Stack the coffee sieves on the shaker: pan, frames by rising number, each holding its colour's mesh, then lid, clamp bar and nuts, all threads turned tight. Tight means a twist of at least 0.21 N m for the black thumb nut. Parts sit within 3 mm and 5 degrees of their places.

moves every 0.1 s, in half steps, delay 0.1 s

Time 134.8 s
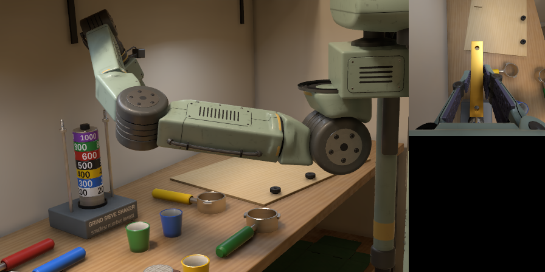C513 R460564608531587538577500436026e471549509

hold
hold
hold
hold
R501488490
R503474477
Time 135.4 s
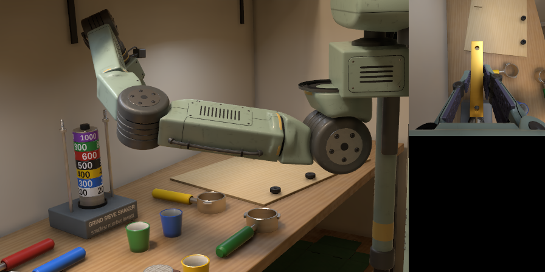C513 R461564609531587538577500436026e471549510

R504458460
R503448454
R491452459
R476468468
R451482469
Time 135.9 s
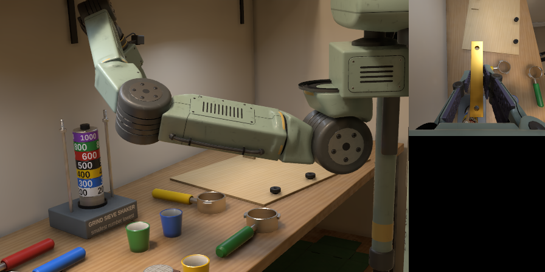C513 R461554600530587538577501436026e472545504

R432494464e506476494
R418498444500502500500e508474486
R418496430
R429498428
R441500437e509480483
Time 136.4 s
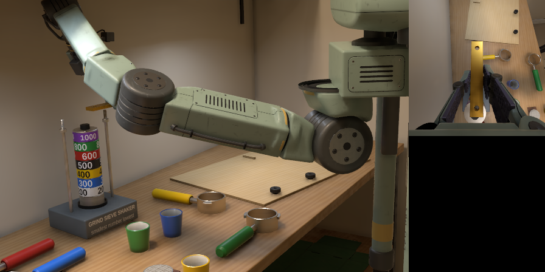C513 R443552587532587538576500435026e473540502

R451500445e510476485
R464496456
R473498467
R481500476
R490500487
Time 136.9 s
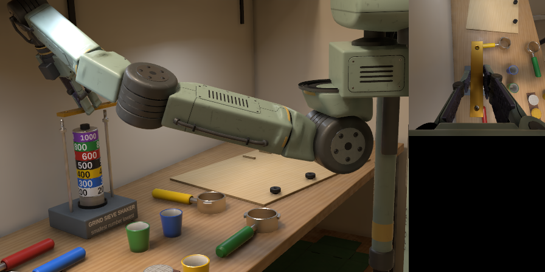C513 R431552574531587538576501435026e475537499

hold
R500498500
hold
R500500500
R500508500
R500518500
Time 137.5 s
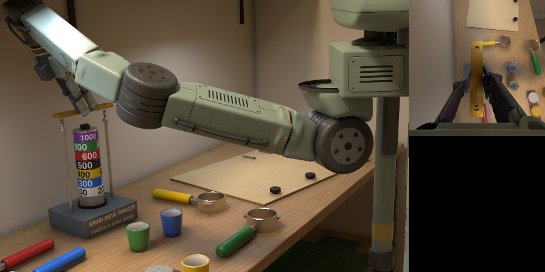C513 R430552572531587537576501435026e475537499

R500524500
R500526500
R500522500
R502514499
R502506499
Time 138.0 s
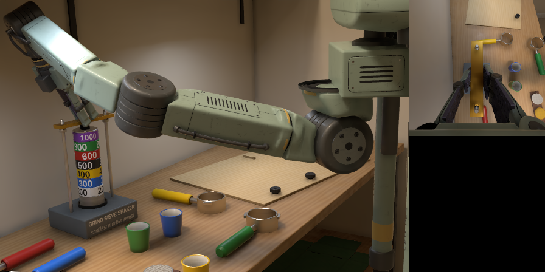C513 R430559572531587537576500435026e474541496

hold
hold
R500500500500498500510
hold
hold
hold
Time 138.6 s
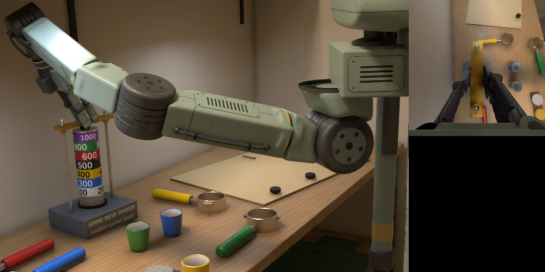C513 R430559572531587538577501436029e474541495

hold
R500486500
R504474502
R519478508
R534490510
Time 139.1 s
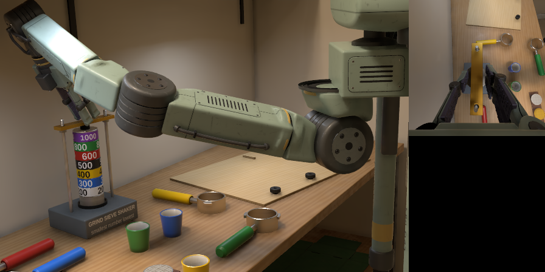C513 R430556573531587538577501436036e474540496

R549496503
R560496494500498500500
R572498492502496499500
R580500497502492499503
R590514514501490497500
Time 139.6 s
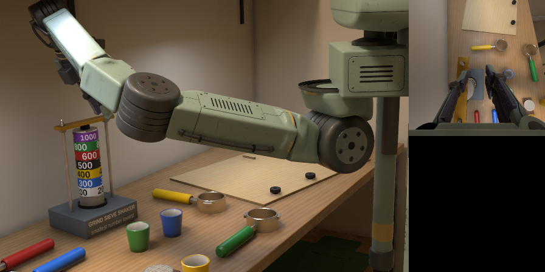C513 R444555573530587538578501437036e476541486

R602528530502488496500
R612538542502486496500
R610540548502484496500
R610542551502482496500e509498480
R611544552505480497500
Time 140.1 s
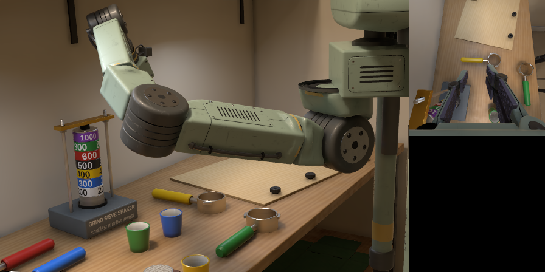C513 R470562581526587543585501447039e480544475

R608544552505480497500
R610544555505478497500
R608546556505478497500
R610546555505478497500
R610546555505478497500e496456551
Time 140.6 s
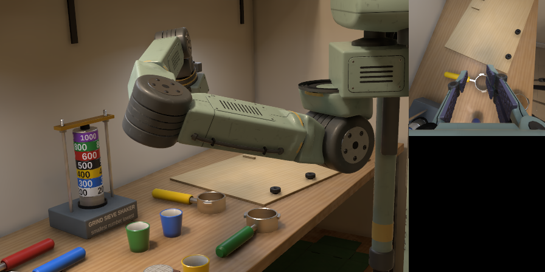C513 R499574595518585550594501465039e481539476

R606546556504478500500e483474573
R607548557504478500500e473494598
R607546557506478499500e470510621
R607544557506478499500e477510640
R608544559504480500500e489512661
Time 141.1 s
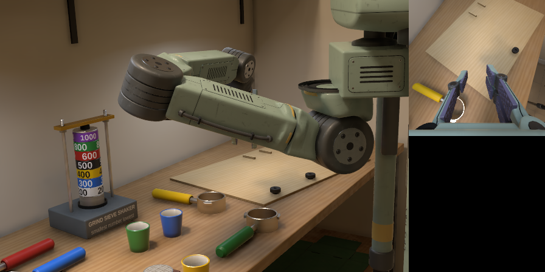C513 R527586609508583556599501484039e476533498

R608546559504480500500e509504670
R607546557504482500500e522524676
R607546557504484500500e534532673
R600544554504486500500
R584538547503488501500
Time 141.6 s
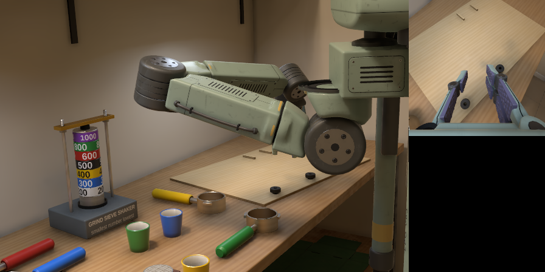C513 R555598624499581559600500501039e479538541

R569530538503492501500
R548520525502496499500
R529512517502498499500
R515506510
hold
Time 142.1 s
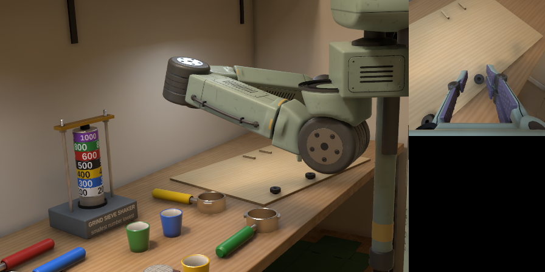C513 R571606633495580560600500508039e491541564

R500500500500500500500
hold
R500502500
R500514500
R501528497
R501540497
